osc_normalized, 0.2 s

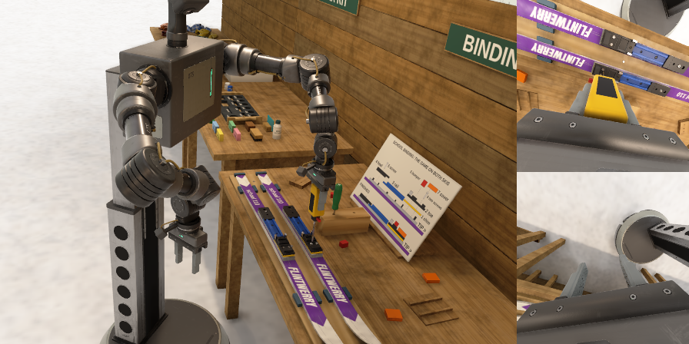R 282 -341 953, 0 0 -100, -95 31 0, 58. L 558 24 1049, 0 1 -100, -68 74 0, 42. Base. Camera 840 -1385 1836, -30 85 -44, 93 37 8

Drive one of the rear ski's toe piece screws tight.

[0.000, 0.000, 0.000, 0.000, 0.000, 0.000, -0.05, 0.000, 0.000, 0.000, 0.000, 0.000, 0.000, 0.42, 0.000, 0.000, 0.000]
